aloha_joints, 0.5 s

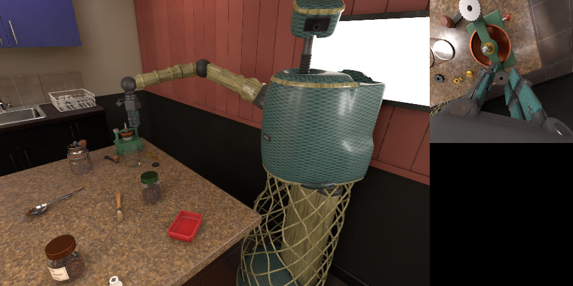R joints 122 63 51 84 105 82 31, 773 -578 169, 0 0 -100, -27 -96 0, 27. Torso joints 806. Base. Camera 730 838 637, -29 -86 -41, -95 32 0
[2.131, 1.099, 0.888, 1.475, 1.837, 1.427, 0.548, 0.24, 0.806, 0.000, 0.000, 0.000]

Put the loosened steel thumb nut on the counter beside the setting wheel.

[2.092, 1.116, 0.954, 1.478, 1.808, 1.448, -0.461, 0.00, 0.806, 0.000, 0.000, 0.000]
